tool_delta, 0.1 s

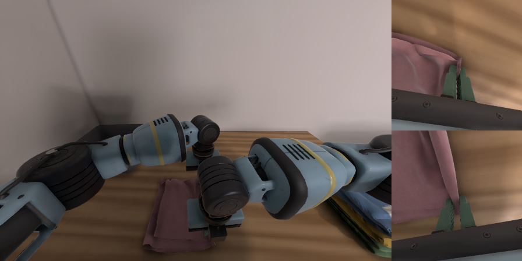R 37 392 166, -2 99 11, 100 1 9, 12. L 22 394 318, -1 100 -5, 100 2 9, 4. Base. Head 0 30. Camera 1184, 0 50 87, 100 0 0

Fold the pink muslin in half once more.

R500499493498500500495 L500499493499499500496
